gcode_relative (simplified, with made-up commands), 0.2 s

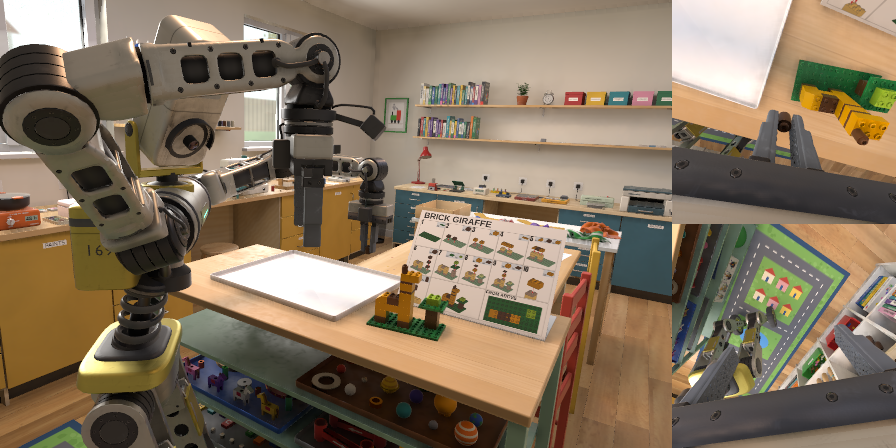R 279 -373 382, 0 0 -100, 0 -100 0, 110. L 516 174 201, -1 0 -100, 77 -63 -1, 15. Base. Camera 207 -957 514, 18 96 -21, 98 -18 4

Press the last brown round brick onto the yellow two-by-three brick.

T2 G91 G1 X34.4 Y-28.1 Z10.3 A-0.3 B-0.1 C1.1 S0.0
